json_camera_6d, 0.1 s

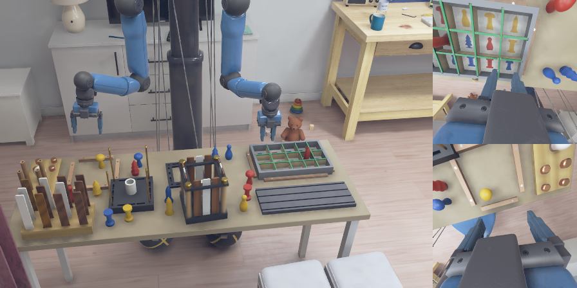R -538 -59 1867, -8 85 52, -100 -3 -9, 94. L 218 -28 1911, -1 80 59, -100 2 -5, 33. Base. Camera 1226, 1 -81 -59
{"right": {"position": [-0.538, -0.059, 1.867], "rotation": [0.061, 0.524, -0.850, -0.995, -0.032, -0.092], "gripper": 0.094}, "left": {"position": [0.218, -0.028, 1.911], "rotation": [0.058, 0.593, -0.803, -0.998, 0.024, -0.054], "gripper": 0.033}, "base": [0.000, 0.000, 0.000]}

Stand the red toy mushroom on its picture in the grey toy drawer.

{"right": {"position": [-0.537, -0.060, 1.867], "rotation": [0.062, 0.524, -0.850, -0.995, -0.033, -0.093], "gripper": 0.094}, "left": {"position": [0.219, -0.028, 1.912], "rotation": [0.058, 0.593, -0.803, -0.998, 0.024, -0.055], "gripper": 0.033}, "base": [-0.014, -0.031, -0.016]}
